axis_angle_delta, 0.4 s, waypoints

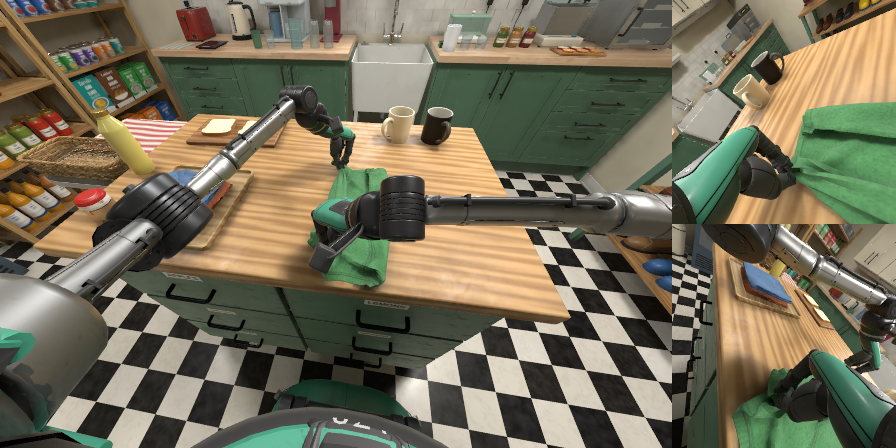R 386 71 941, 6 8 -100, 66 74 10, 0, tips 13 40 125, 21 52 126, 5 56 125, -13 47 121, -28 49 109. L 678 84 933, 0 -1 -100, -75 67 -1, 0, tips 16 -36 125, 21 -51 126, 6 -51 126, -13 -48 122, -28 -49 109. Base. Head 9 43. Camera 129 13 1308, 64 11 -76, 15 -99 -2

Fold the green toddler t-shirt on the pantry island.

right position: 0.1 1.1 1.7; rotation: -0.45 0.62 -0.64 1.8; thumb: 0.6 3.5 -1.8; index: -0.2 -2.3 -1.1; middle: 0.0 -0.8 -0.4; ring: 0.0 0.0 0.0; little: 0.0 0.0 0.0
left position: -0.1 0.7 0.7; thumb: 0.4 -3.8 -1.9; index: -0.2 2.2 -1.0; middle: -0.1 1.0 -0.6; ring: 0.0 0.1 0.0; little: 0.0 0.0 0.0
base: 0.0 0.0 0.0
